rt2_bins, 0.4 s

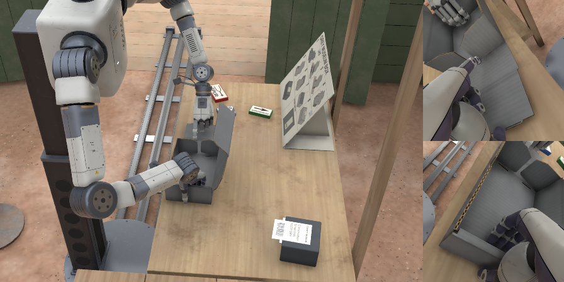R 328 -120 820, -2 -12 -99, 14 98 -12, 38, tips 15 19 124, 21 72 124, 4 73 125, -12 75 122, -28 77 109. L 340 231 812, 1 2 -100, -3 100 2, 63, tips 16 -16 109, 26 -144 97, 6 -44 75, -10 -40 66, -21 -39 59. Base. Camera 484 -1335 2134, -5 75 -66, 100 6 0

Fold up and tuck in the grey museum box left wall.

0 128 128 128 128 128 128 141 128 128 128 128 130 129 128 129 129 128 128 128 128 128 128 127 116 150 128 128 128 98 128 128 128 128 128 128 128 128 128 128 128 128 128 128 128 128 128 128
